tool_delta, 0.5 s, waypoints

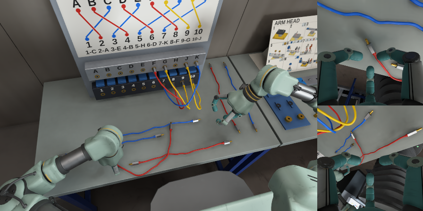R 254 664 408, -45 89 -3, 51 23 -83, 42, tips 0 -29 132, 25 14 133, -25 14 133. L -166 806 278, -12 99 7, 54 0 84, 33, tips 0 24 132, 22 -13 132, -21 -12 133. Base. Camera 1698, 3 82 57, 100 -3 0

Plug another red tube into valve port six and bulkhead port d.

R500500500500500500499t500500501i500500500m500500500 L504502541499500501492t500499500i496502498m504502498 B500500500
